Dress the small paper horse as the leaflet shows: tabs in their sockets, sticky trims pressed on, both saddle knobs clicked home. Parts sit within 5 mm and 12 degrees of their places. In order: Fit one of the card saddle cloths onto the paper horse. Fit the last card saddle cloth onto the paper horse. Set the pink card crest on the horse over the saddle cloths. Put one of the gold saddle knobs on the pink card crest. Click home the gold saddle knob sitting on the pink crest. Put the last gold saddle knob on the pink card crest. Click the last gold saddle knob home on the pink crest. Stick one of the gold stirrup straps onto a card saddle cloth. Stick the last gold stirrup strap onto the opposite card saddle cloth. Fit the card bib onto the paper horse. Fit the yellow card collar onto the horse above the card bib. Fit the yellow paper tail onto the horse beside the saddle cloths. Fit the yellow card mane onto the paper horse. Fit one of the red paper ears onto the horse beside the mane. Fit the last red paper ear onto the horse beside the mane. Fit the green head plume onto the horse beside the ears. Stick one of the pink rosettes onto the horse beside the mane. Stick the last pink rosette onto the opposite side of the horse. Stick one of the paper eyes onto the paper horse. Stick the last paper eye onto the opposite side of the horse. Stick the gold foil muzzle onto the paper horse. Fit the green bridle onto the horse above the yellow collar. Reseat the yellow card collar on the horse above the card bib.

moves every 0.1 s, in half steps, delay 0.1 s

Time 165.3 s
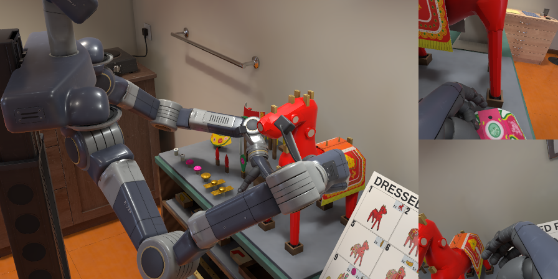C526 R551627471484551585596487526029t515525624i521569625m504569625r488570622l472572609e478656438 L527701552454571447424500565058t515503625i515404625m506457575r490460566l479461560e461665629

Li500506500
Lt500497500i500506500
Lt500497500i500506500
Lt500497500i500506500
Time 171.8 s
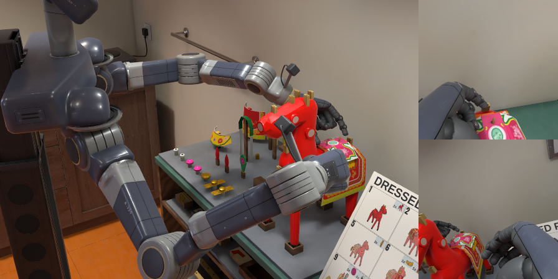C526 R551627471484551585596487526029t515525624i521569625m504569625r488570622l472572609e478656438 L577645544536571439414500449054t514500624i515406625m506457574r490459565l479461560e484622621

L485472525
L489480518
hold
L497496503
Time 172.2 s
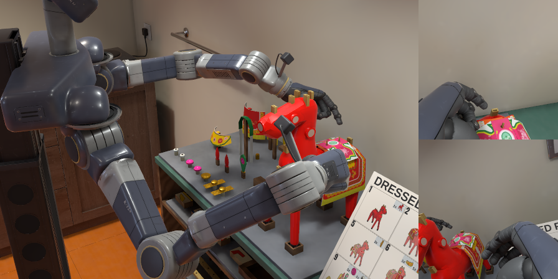C526 R551627471484551585596487526029t515525624i521569625m504569625r488570622l472572609e478656438 L574640548536571439414500449054t514500624i515406625m506457574r490459566l479461560e482620625

hold
hold
L496502507502504499500t500490500i500509500
L494508515506510500500t500486500i500512500
L492514523511516499500i500512500
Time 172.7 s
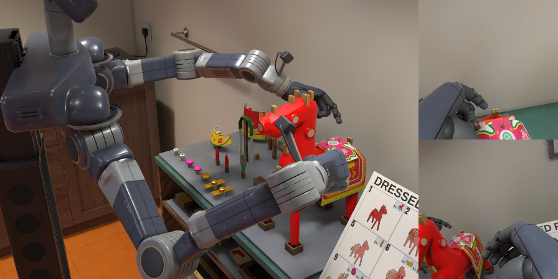C526 R551627471484551585596487526029t515525624i521569625m504569625r488570622l472572609e478656438 L574640549535571439413500450052t514499624i515408625m506457574r490459566l479461560e481620626

L488518528515524498500t500488500i500512500
L486524534518528497500t500490500i500512500e484504529
L486528535518530497500t500490500i500512500
L484528535520532497500t500492500i500511500
